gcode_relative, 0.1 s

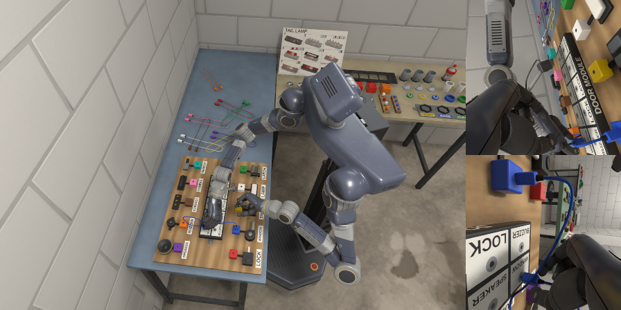R 542 20 74, 73 11 -68, -14 99 1, 7, tips 15 31 124, 15 63 125, 6 43 74, -10 40 66, -21 39 59. L 390 35 155, 79 -6 -61, 3 100 -7, 13, tips 15 -28 125, 16 -67 126, 6 -44 74, -10 -40 66, -22 -39 60. Base. Camera 584 588 1289, -18 -59 -79, -96 29 0

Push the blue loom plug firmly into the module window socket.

T1 G91 G1 X1.8 Y0.3 Z3.5
T2 G91 G1 X0.0 Y0.0 Z0.0 A0.0 B0.0 C0.0 S12.7
